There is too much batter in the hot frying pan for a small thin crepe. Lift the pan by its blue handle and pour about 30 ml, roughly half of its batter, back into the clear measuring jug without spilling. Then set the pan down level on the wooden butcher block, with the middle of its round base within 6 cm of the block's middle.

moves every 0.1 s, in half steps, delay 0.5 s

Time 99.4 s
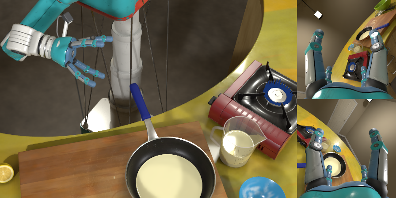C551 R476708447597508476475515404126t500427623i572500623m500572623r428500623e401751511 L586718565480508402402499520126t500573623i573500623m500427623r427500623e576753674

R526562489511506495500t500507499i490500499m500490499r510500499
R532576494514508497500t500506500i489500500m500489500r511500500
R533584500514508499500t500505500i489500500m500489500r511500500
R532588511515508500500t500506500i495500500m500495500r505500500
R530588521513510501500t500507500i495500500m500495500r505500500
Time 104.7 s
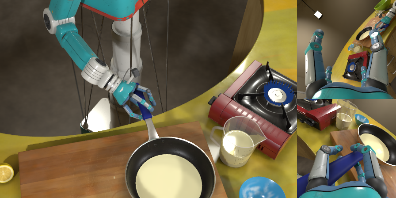C551 R510788469583542463446540425032t500480623i520500623m500526624r480500623e430766552 L586718565480508402402499520126t500573623i573500623m500427623r427500623e576753674

Rt500505500m500489498r506500500
Rt500505499m500488497r506500499
Rm500488497r506500499
Rt500500499m500487497r506500499
Rr505500500
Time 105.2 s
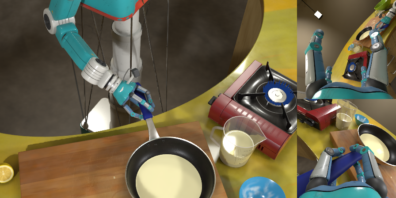C551 R510788469583542463446540425023t500488623i520500624m500524626r487500624e430766552 L586718565480508402402499520126t500573623i573500623m500427623r427500623e576753674

Rm500487497
Rm500486497
hold
Rt500500501m500485496
Rt500500501m500484496
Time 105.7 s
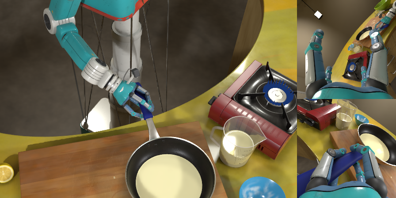C551 R510788469583542463446540426018t500490623i521500624m500521626r494500624e430766552 L586718565480508402402499520126t500573623i573500623m500427623r427500623e576753674

Rt500506497i489500496m500481491r511500494
Rt500518488i473500485m500466477r526500480
Rt500526479i461500471m500455461r536500465
Rt500526479i460500468m500459460r534500462
Ri466500472m500462463r530500467
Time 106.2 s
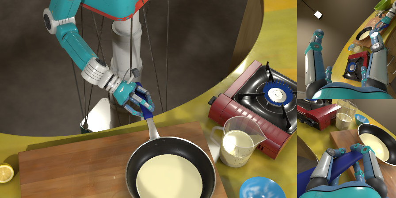C551 R510788469583542463446540425015t500489624i522500624m500517628r496500624e430766552 L586718565480508402402499520126t500573623i573500623m500427623r427500623e576753674

Rt500524480
R496496501498502499500i468500473
R496494499495502495500r528500468
R494492500495500495500m500463464
R487488499494498493500
